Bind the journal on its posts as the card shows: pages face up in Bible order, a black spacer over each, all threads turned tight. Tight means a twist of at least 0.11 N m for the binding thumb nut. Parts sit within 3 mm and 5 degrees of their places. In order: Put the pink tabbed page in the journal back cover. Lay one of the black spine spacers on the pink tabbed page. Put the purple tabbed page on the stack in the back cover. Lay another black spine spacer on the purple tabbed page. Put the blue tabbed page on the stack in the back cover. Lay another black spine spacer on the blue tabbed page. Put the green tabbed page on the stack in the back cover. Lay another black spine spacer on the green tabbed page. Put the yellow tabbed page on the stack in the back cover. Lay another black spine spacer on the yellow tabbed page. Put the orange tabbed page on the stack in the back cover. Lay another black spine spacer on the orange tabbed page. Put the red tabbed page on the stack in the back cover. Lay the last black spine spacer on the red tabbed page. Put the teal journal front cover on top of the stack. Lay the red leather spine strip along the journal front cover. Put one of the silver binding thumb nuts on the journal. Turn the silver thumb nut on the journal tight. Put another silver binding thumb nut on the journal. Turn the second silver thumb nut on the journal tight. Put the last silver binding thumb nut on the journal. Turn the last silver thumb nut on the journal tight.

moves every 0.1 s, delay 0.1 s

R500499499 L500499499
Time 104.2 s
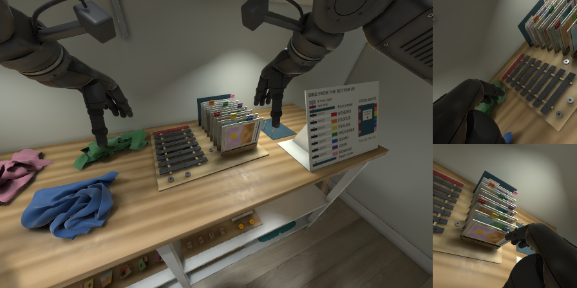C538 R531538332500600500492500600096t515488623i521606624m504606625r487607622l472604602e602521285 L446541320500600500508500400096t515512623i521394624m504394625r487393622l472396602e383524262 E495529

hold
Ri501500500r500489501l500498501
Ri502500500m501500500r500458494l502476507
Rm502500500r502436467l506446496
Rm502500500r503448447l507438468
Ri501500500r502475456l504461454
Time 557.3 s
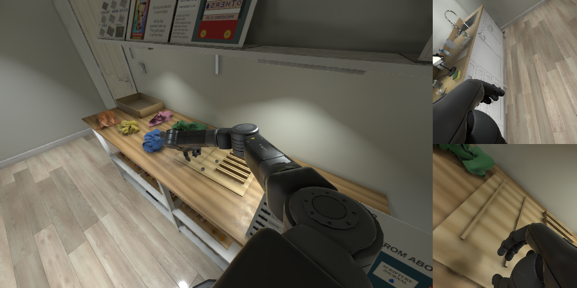C538 R468639395500600500557500582029t515525624i524568626m506569625r490540566l479539559e528573350 L382570216500600500596500471096t515512623i521394624m504394625r487393622l472396602e397554137 E457539

R506494496
R502498499
hold
hold
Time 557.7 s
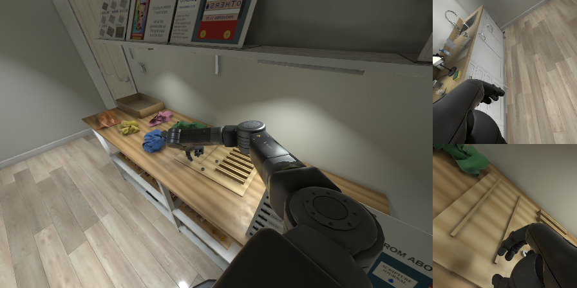C538 R470637393500600500557500582029t515525624i524568626m506569625r490540566l479539559e530573351 L382570216500600500596500471096t515512623i521394624m504394625r487393622l472396602e398554137 E457539

hold
R505495497
R510491494
R516485490
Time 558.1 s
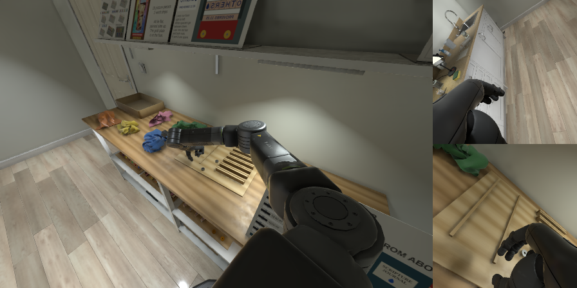C538 R471636393500600500557500582029t515525624i524568626m506569625r490540566l479539559e531573351 L382570216500600500596500471096t515512623i521394624m504394625r487393622l472396602e398554137 E457539

R519483487
R517485489
R512490492
R505494496
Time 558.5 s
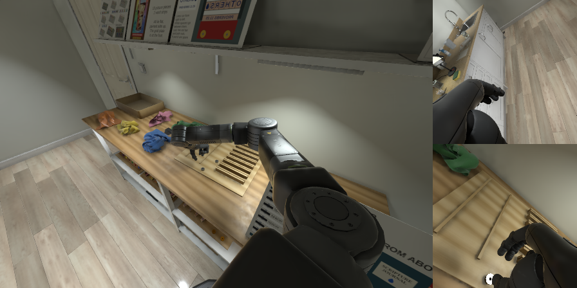C538 R477630388500600500557500582029t515525624i524568626m506569625r490540566l479539559e539570352 L382570216500600500596500471096t515512623i521394624m504394625r487393622l472396602e397554137 E457539

hold
hold
hold
hold
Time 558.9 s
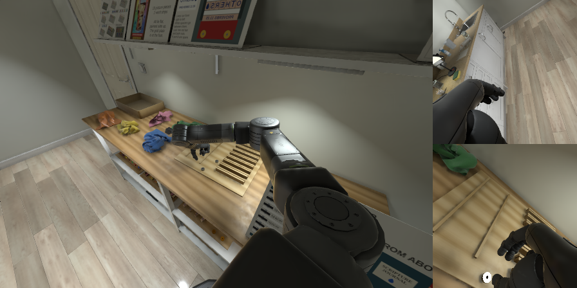C538 R478630388500600500557500582029t515525624i524568626m506569625r490540566l479539559e540570352 L382570216500600500596500471096t515512623i521394624m504394625r487393622l472396602e398554137 E457539

R502504499
R504510498
R506519495
R507525493e505508498
R507527494e504509498
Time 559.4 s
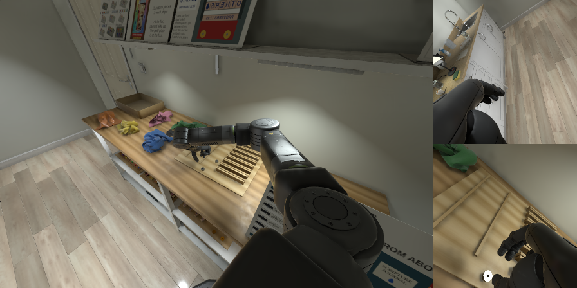C538 R479633387500600500557500582029t515525624i524568626m506569625r490540566l479539559e541571351 L382570216500600500596500471096t515512623i521394624m504394625r487393622l472396602e398554137 E457539

R506525496e502509498
R503518498e499506499
R501511499
R500505500
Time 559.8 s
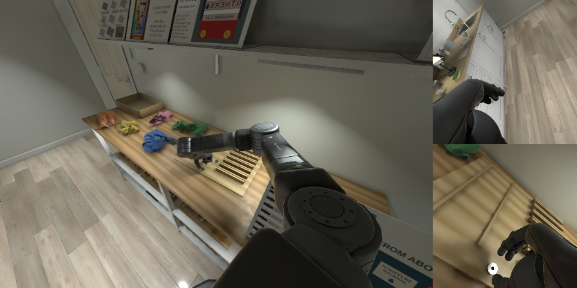C538 R481644385500600500557500582029t515525624i524568626m506569625r490540566l479539559e542575350 L382570216500600500596500471096t515512623i521394624m504394625r487393622l472396602e397554137 E457539

hold
hold
hold
R500502500
R500505500
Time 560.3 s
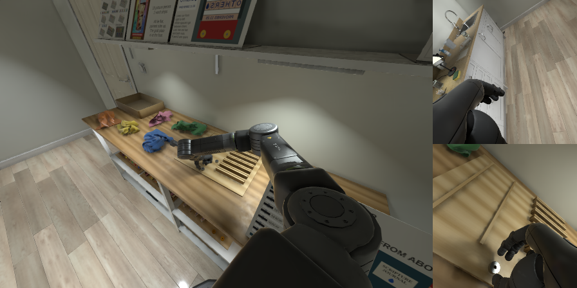C538 R481645385500600500557500582029t515525624i524568626m506569625r490540566l479539559e542575350 L382570216500600500596500471096t515512623i521394624m504394625r487393622l472396602e397554137 E457539

R500509500
R500511500
R501510500
R501508500500499500500
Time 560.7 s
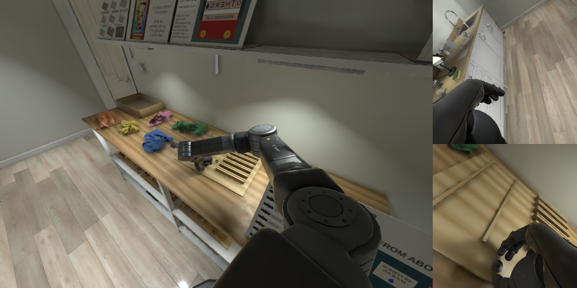C538 R481648385500600500557500582029t515525624i524568626m506569625r490540566l479539559e541577350 L382570216500600500596500471096t515512623i521394624m504394625r487393622l472396602e397554137 E457539

hold
R500501500
hold
Rt500504500i500494499m500496500
hold
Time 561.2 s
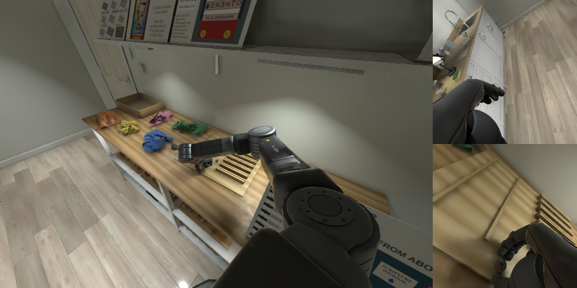C538 R481650385500600500556500583029t515525624i524568626m506569625r490540566l479539559e541578350 L382570216500600500596500471096t515512623i521394624m504394625r487393622l472396602e397554137 E457539

Rt500504500i500494500m500496500
Rt500504500i500496500m500496500
Ri500496500m500496500
Rt500504500i500495500m500496500
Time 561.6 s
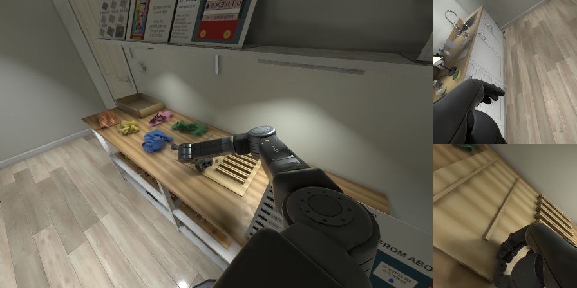C538 R481650385500600500556500583018t515530624i524562625m506564625r490540566l479539559e541578350 L382570216500600500596500471096t515512623i521394624m504394625r487393622l472396602e397554137 E457539

Rt500499500i499500500m500495500
Rt500501500i499499500m500499500
Rt501506498i499498499m500499499r500500499l500500499
Rt501511497i500496498m500498498r500500497l500500497
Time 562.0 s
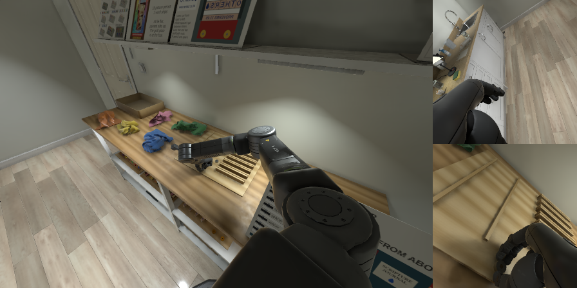C538 R481650385500600500556500583016t515529625i523560626m506561625r490540566l479539559e541578350 L382570216500600500596500471096t515512623i521394624m504394625r487393622l472396602e397554137 E457539

Rt501507498i500497499m500499499
Rm500498499r500500497
Rt501506499i499496499m500497499r500500497l501501498
Rr500500497l501501498
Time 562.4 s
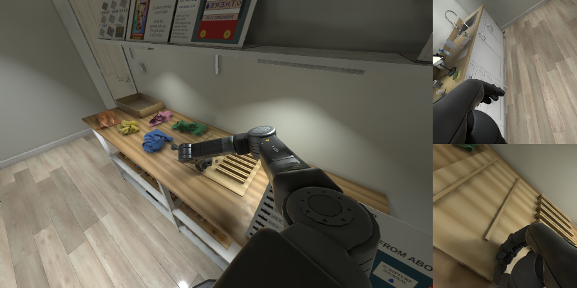C538 R481650385500600500556500583015t515532624i524560625m507562625r490540563l479539556e541578350 L382570216500600500596500471096t515512623i521394624m504394625r487393622l472396602e397554137 E457539

Rr500500497l501501498
Rt500507498r500500497l500500498
R501494500l500500498
R504487500500499500500r500501498
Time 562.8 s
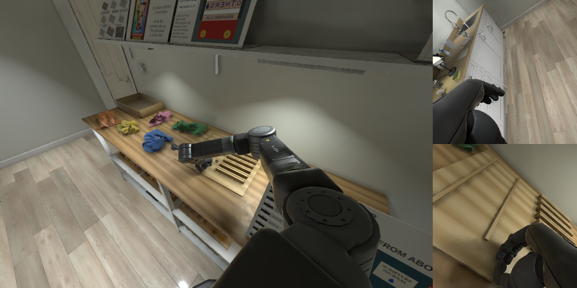C538 R481650385500600500556500583014t515532624i524560625m507561625r490540559l479540554e541577350 L382570216500600500596500471096t515512623i521394624m504394625r487393622l472396602e397554137 E457539

R513480500500494500500t501508498l500501498
R523477499500489500500r500501498
R532481498500484500500m499496499r499501498
R536487498500482500500i499495499l500501499
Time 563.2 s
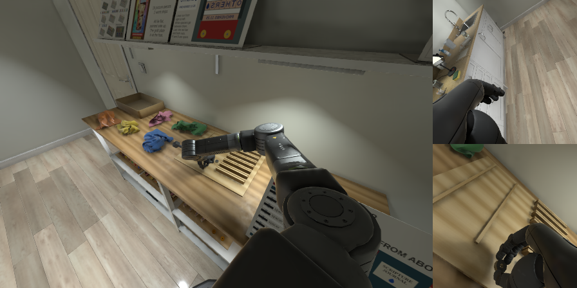C538 R486644385500600500550500587014t515532624i524560625m507561625r490541558l479541552e548574350 L382570216500600500596500471096t515512623i521394624m504394625r487393622l472396602e398554137 E457539

R539492498500481500500r499501499
R539494499500481500500t501509497m500496498r500502499
R539494498499481500500t501510497i499494498m500495498
R539494498499480500500
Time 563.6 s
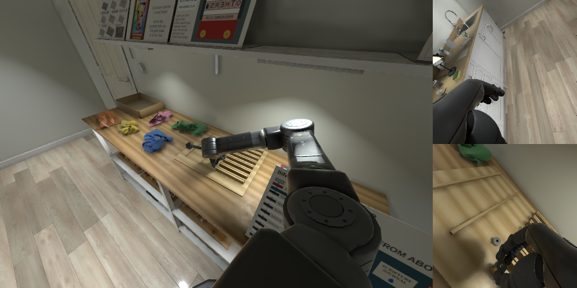C538 R500640384500600500526500597014t515532624i524560626m506561625r490542556l478542551e568568346 L382570216500600500596500471096t515512623i521394624m504394625r487393622l472396602e397554137 E457539

R540494498500481500500
R540494498500481500500
R540493498500481500500
R540493498500481500500t500502500
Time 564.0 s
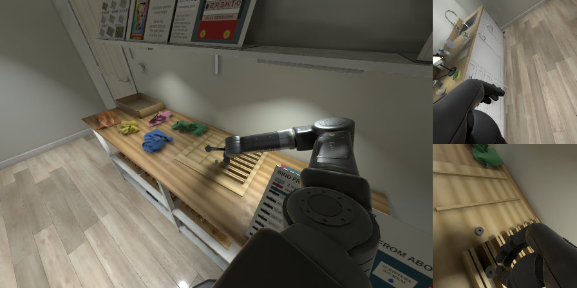C538 R516637383500600500499500600001t516540622i523555624m506557623r490543556l478542551e587561335 L381570216500600500596500471096t515512623i521394624m504394625r487393622l472396602e397554137 E457539

R539494498500481500500t499493503i501503502m500502502r500497510l501497509
R525496499500488500500t499496503i501500502m500499502
Rt499498502i501499501
R500500501t500503501i500495500m500496500r500500503
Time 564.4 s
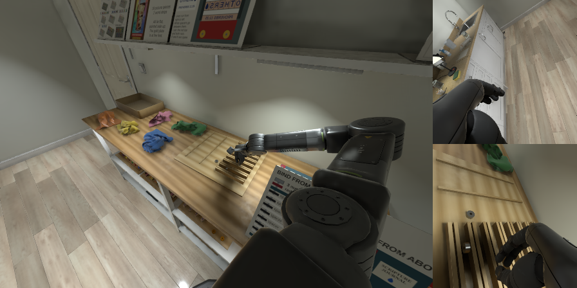C538 R531635382500600501476500597005t515537624i524556625m506557625r490540563l479539557e600555324 L381570216500600500596500471096t515512623i521394624m504394625r487393622l472396602e397554137 E457539

R498500502499500500500t500505500i500495500m500495500
Rt500505500m500495500
Rt500504499i499498499m500499499
Rt501507498i499496498m500497498r500500499l500500499
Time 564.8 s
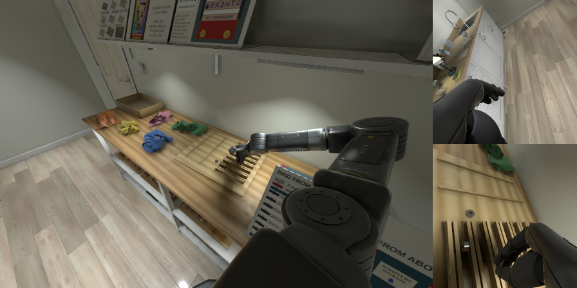C538 R531635382500600500475500597000t515541625i524551626m506552626r490540566l479539560e600555323 L381570216500600500596500471096t515512623i521394624m504394625r487393622l472396602e397554137 E457539

Rt501503499i500501500
Rt500488503i501517504m499491489
Rt500471503i498535503m499487472
Rt498459501i495546499m500492458r500500501
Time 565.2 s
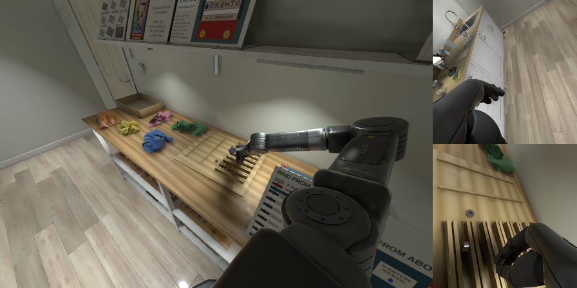C538 R531635382500600500475500597001t515537626i525560628m505546618r490540565l479539559e600555323 L381570216500600500596500471096t515512623i521394624m504394625r487393622l472396602e397554137 E457539

Rt500458497i491537495m501499465l500500501
Rt500471496
Rt501484496i496512496
Rm500502497
